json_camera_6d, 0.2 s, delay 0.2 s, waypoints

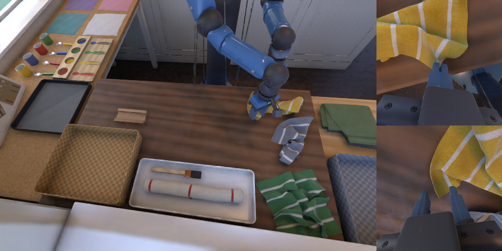R 291 -50 779, 6 49 87, 92 -37 14, 38. L 357 -178 844, 5 63 78, -79 -45 41, 2. Base. Camera 1540, -6 -49 -87
{"right": {"position": [0.291, -0.050, 0.779], "rotation": [-0.393, -0.791, 0.469, 0.917, -0.372, 0.141], "gripper": 0.038}, "left": {"position": [0.357, -0.178, 0.844], "rotation": [-0.609, 0.634, -0.476, -0.792, -0.452, 0.411], "gripper": 0.002}, "base": [0.000, 0.000, 0.000]}

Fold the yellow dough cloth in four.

{"right": {"position": [0.292, -0.041, 0.786], "rotation": [-0.393, -0.791, 0.470, 0.917, -0.372, 0.140], "gripper": 0.038}, "left": {"position": [0.356, -0.177, 0.844], "rotation": [-0.604, 0.640, -0.475, -0.795, -0.449, 0.407], "gripper": 0.000}, "base": [0.000, 0.000, 0.000]}
